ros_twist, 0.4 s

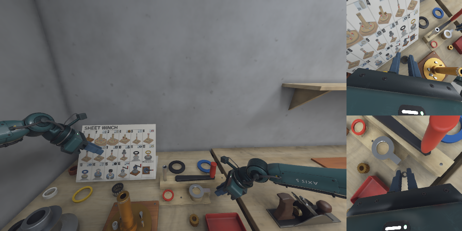R 413 -335 53, 41 31 -86, 60 -80 0, 15. L 608 149 239, 28 -58 -76, -89 -45 1, 21. Base. Head -18 19. Camera 118 -28 541, 90 -28 -33, -30 -95 0

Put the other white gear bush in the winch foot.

right_twist: {linear: {x: -0.030, y: 0.226, z: 0.068}, angular: {x: -0.01, y: -0.01, z: 0.31}}
right_gripper: {position: 0.000}
left_twist: {linear: {x: 0.000, y: 0.000, z: 0.000}, angular: {x: 0.00, y: 0.00, z: 0.00}}
left_gripper: {position: 0.021}
cmd_vel: {linear: {x: 0.000, y: 0.000}, angular: {z: 0.000}}
head: {pan: 0.00, tilt: 0.00}
